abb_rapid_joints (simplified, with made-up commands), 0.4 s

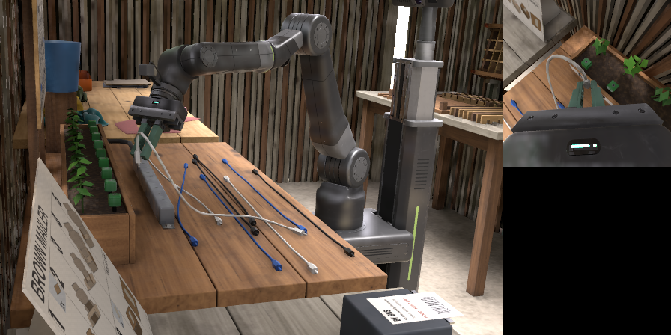R joints -30 37 54 16 51 -25, 692 340 989, 44 49 -76, 75 -66 0, 13. Torso joints 277. Base. Camera 843 1543 1275, -30 -92 -25, -95 30 5
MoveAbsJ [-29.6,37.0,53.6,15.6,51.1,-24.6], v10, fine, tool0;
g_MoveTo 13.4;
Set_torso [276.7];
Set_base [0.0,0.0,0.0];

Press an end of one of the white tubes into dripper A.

MoveAbsJ [-32.3,44.2,46.7,13.4,44.5,-19.0], v200, fine, tool0;
g_MoveTo 0.2;
Set_base [-0.1,0.0,0.0];
